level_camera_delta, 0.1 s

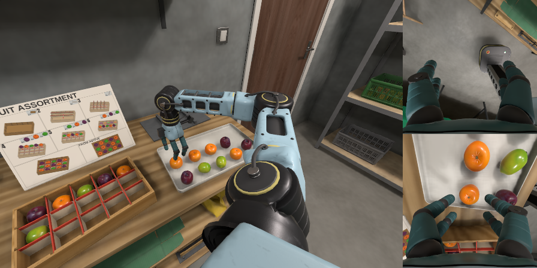R -104 461 490, 0 100 0, 61 0 -79, 51, tips 19 -34 131, 19 34 131, -19 34 131, -19 -34 131. L -416 260 -302, 0 100 0, 46 0 89, 112, tips 19 66 131, 19 -66 131, -19 -66 131, -19 66 131. Base. Head -62 38. Camera 557, 0 61 79, 100 0 0

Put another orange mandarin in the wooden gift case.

R500512500t500500500i500500500m500500500r500500500 L500500500 B500500500 E501500
